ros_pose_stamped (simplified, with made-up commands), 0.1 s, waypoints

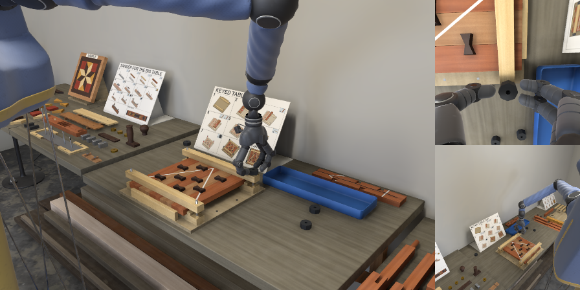R 508 -671 90, 0 0 -100, 86 -51 0, 42, tips 0 -33 158, 15 31 160, -15 32 160. Base. Camera -776 -992 724, 88 31 -37, 32 -95 -2
pose: {position: {x: 0.5082, y: -0.6711, z: 0.0896}, orientation: {x: -0.870, y: -0.494, z: -0.003, w: 0.000}}
gripper: {position: 0.0418}
thumb: {thumb_x: 0.0000, thumb_y: -0.0328, thumb_z: 0.1581}
index: {index_x: 0.0152, index_y: 0.0312, index_z: 0.1600}
middle: {middle_x: -0.0152, middle_y: 0.0319, middle_z: 0.1601}
base: {forward: 0.0000, left: 0.0000, turn_left: 0.000}

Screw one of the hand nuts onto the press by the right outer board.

pose: {position: {x: 0.5074, y: -0.6713, z: 0.0896}, orientation: {x: -0.697, y: -0.717, z: -0.002, w: 0.003}}
gripper: {position: 0.0421}
index: {index_x: 0.0152, index_y: 0.0310, index_z: 0.1599}
middle: {middle_x: -0.0152, middle_y: 0.0320, middle_z: 0.1600}
